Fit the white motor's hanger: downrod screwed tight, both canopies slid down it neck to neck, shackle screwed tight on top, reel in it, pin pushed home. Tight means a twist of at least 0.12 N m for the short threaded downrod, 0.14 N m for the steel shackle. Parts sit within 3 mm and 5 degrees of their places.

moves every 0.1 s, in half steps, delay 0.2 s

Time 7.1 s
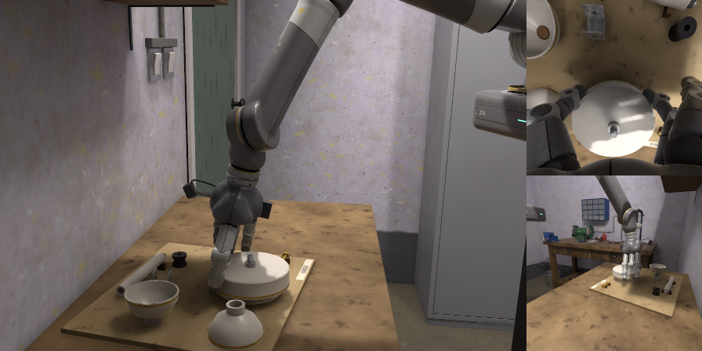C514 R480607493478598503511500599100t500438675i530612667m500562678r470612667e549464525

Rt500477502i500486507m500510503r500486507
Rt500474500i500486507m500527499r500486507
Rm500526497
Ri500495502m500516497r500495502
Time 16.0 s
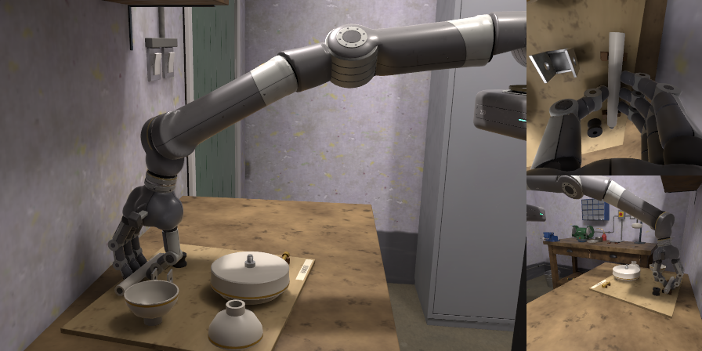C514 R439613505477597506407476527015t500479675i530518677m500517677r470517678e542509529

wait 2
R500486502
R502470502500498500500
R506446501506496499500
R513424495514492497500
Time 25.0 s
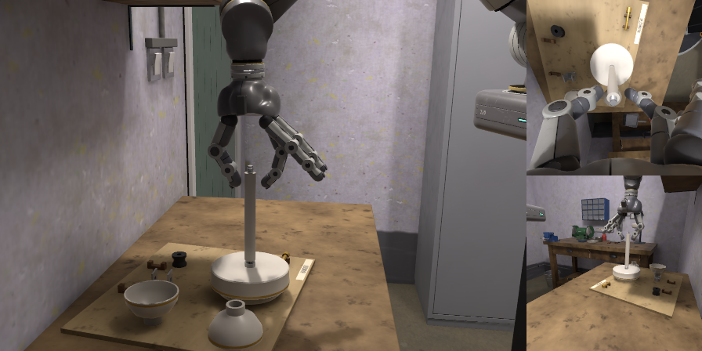C514 R494562491504600499598496482035t500469676i530624657m500528678r470625657e566436524

Rt500504498i500498502m500494497r500497502
Rt500509496i500495505m500487494r500493506
Rt500515494i500493506m500479491r500493506
R500500500500504500500i500492506r500492506
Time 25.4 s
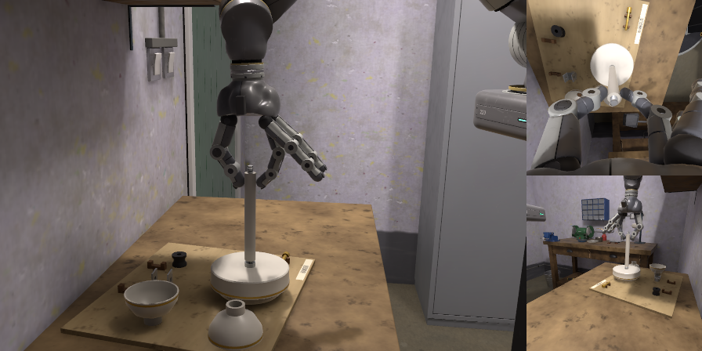C514 R493562492504600499598496482020t500476676i530624657m500520677r470624657e566436524

R500498500500522500500t500514495i500492506m500481493r500492506
R500498500500544500500t500514495i500492506r500492506
R500498500500574500500i500492505r500492505
R500498498500600500500i500492505m500481492r500492505
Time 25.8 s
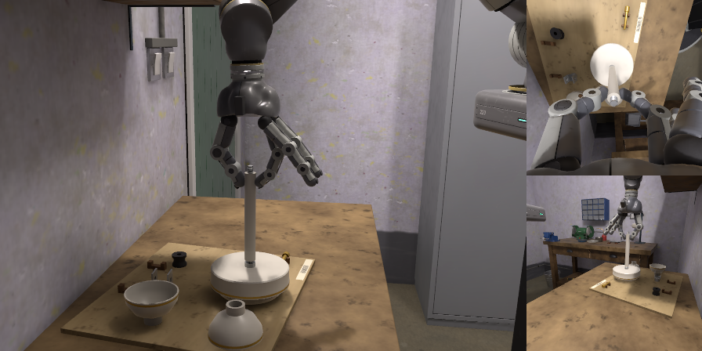C514 R493562491504600499597496474015t500478675i530615664m500517676r470614665e566436523

R500498498500608500500i500492505r500492505
R500500498500608500500i500492505r500492505
R500500498500606500500i500492504r500492504e514490460
R500498498500606500500
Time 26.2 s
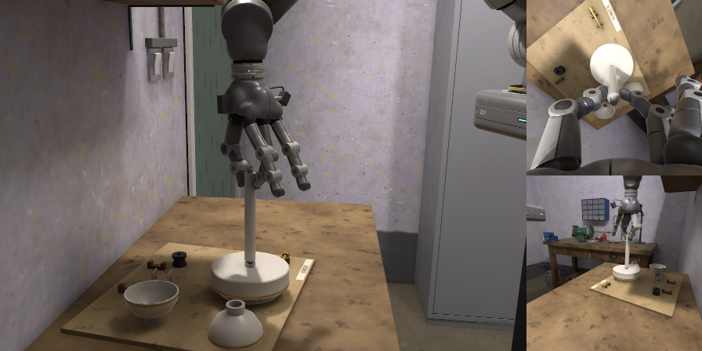C514 R493562491502600497558496419015t500478675i530605671m500517677r470605671e567434519

R500498498500606500500
R500500500500606500500i500496501r500497501
R500500500500606500500
R500498500502606500500
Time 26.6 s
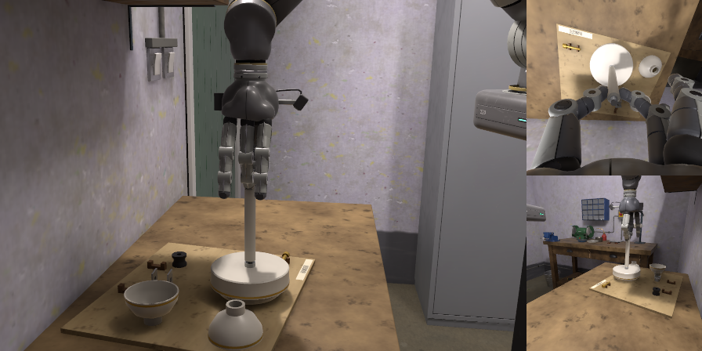C514 R493562491499600496479496402015t500478675i530597675m500517677r470597675e570433510

R500500500502608500500
R500500500500610500500
R500498500500610500500
R500500500500612500500
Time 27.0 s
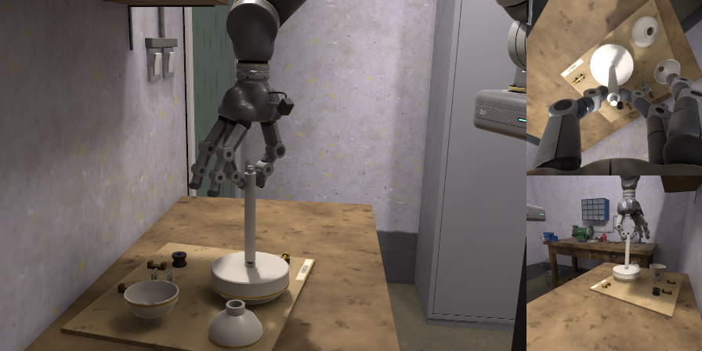C514 R493562491497600498414497449015t500478675i530594676m500517677r470595676e573433501

R500500500500612500500e513516444
R500498500500612500500
R500498500500612500500
R500500500500610500500
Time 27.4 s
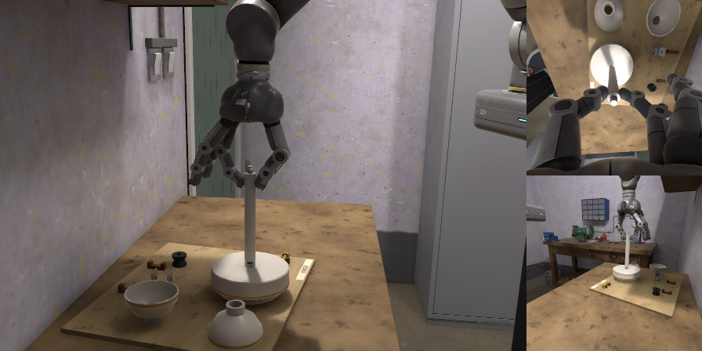C514 R493562492497600501406497533015t500478675i530594676m500517677r470595676e575435491

R500500500500610500500
R500500500502612500500
R500500500502612500500
R502498500500610500500
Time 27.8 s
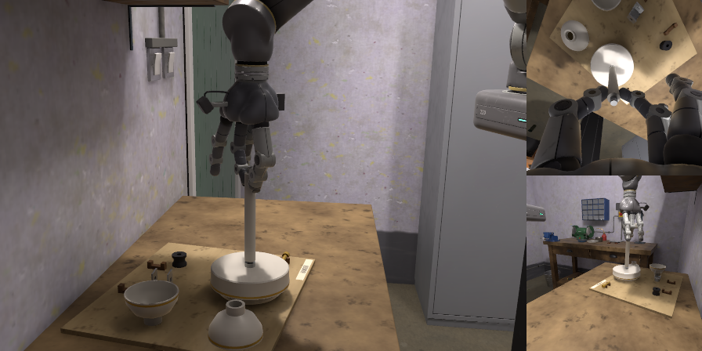C514 R493562492498600503464497593015t500478675i530594676m500517677r470595676e577440480

R502498500500612500500
R500500500500612500500
R500500500500610500500
R502498500500612500500e504544460
